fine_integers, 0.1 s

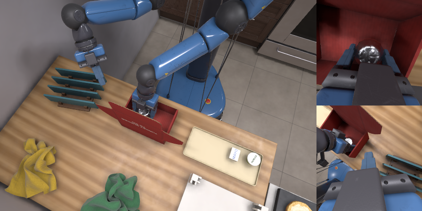R 513 -325 1050, 47 40 -79, 65 -76 0, 0. L 524 -169 885, 28 -3 -96, -9 -100 0, 71. Base. Camera 769 -5 1675, -35 -14 -93, -33 94 -1
51259,-32510,105020,-26082,-9573,-8966,0,52407,-16854,88474,30921,-1376,4363,7125,0,0,0

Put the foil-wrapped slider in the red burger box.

51250,-32497,105034,-26082,-9575,-8968,15,52306,-16824,88459,30928,-1339,4365,8225,4,-3,-3
